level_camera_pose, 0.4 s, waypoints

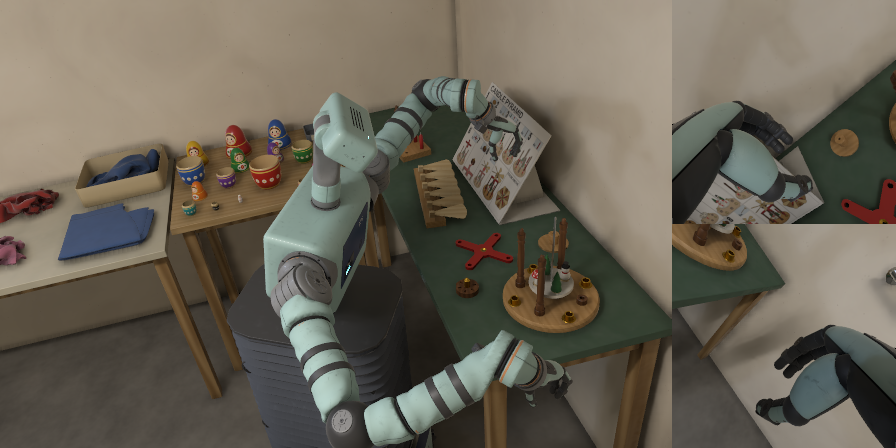R 240 954 725, 0 100 0, 91 0 42, 35, tips 12 15 104, 18 63 106, 4 63 105. L 305 783 1332, -2 100 -3, -96 -3 -27, 38, tips 13 -14 104, 18 -65 105, 3 -65 105. Base. Camera 1897, -9 57 82, 99 16 0
R560739431500600500591500542035t500500500i500500500m500500500 L576696583498600497404497473038t500500500i500500500m500500500 B500500500

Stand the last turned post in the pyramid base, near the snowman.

L576700600498600490409494460038
